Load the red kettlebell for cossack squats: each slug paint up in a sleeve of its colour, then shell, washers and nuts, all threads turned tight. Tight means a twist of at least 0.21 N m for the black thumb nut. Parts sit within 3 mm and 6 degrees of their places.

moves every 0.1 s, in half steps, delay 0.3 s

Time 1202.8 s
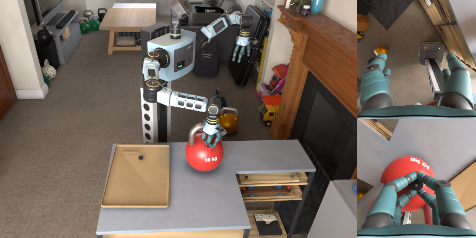C534 R547739549500600500418500443000t519495631i519506631m481506631r481495630e474677573 L605683697500600500440500420112t519566631i519434631m481434631r481566631e593644771

R498496502500644500500e506496499
R498496500500644500500
R498496502500644500500
R498498502500644500500
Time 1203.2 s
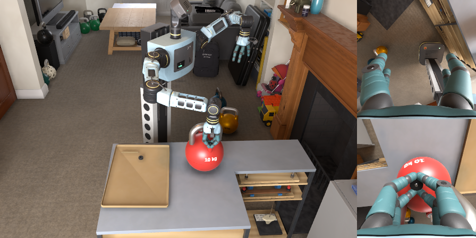C534 R547739549500600500402500519000t519495631i519506631m481506631r481495630e474678573 L605683697500600500440500420112t519566631i519434631m481434631r481566631e593644771

R498496502500644500500t500511495
R498496502500642500500
R498496502500642500500
R498496500500642500500
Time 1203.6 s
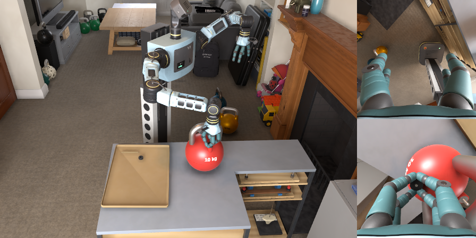C534 R547739549500600500453500588000t519495631i519506631m481506631r481495630e474677573 L605683697500600500440500420112t519566631i519434631m481434631r481566631e593644771

R498496500500644500500
R498496500500644500500
R498496502500644500500
R498496502500644500500
